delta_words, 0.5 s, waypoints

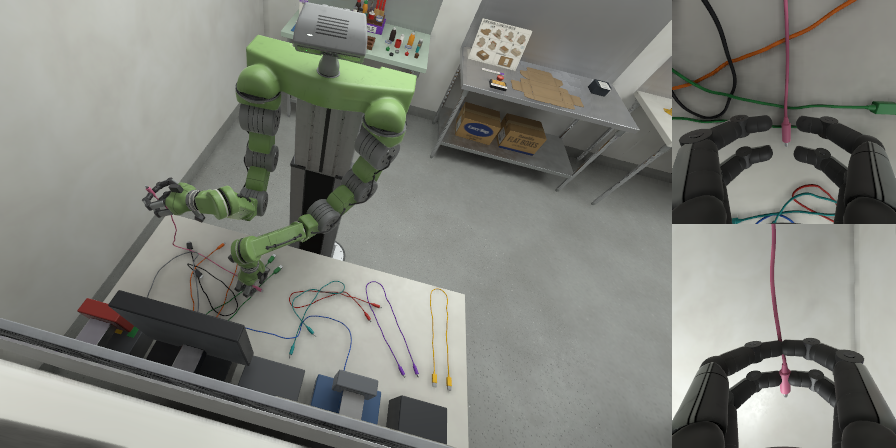R -441 764 590, -90 34 26, -28 0 -96, 0, tips 18 -6 131, 18 4 130, -18 11 129, -18 -10 129. L -156 1086 471, 1 100 0, 51 0 86, 23, tips 18 19 131, 18 -20 130, -18 -20 131, -18 19 130. Base. Camera 1124, 11 81 58, 99 -14 0

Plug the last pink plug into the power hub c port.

R right 0t501522479i500468468m500468473r500531472 L left 8 down 37 away 8 tipaway 0 close 1t500500500i500500500m500500500r500500500 B500500500
